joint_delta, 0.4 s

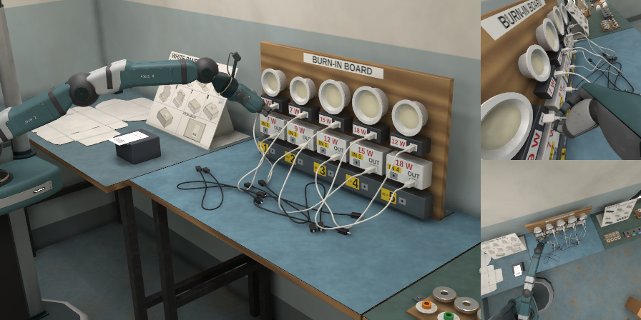R joints -54 59 34 40 92, 537 703 203, -12 85 -52, 90 -12 -42, 0, tips 14 38 123, 16 58 125, 6 44 66. Torso joints 473. Base. Camera 1833 -668 802, -67 64 -38, 71 71 -5

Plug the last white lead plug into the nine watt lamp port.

R492516468512503500t502506498i501493498m500500498 B500500500
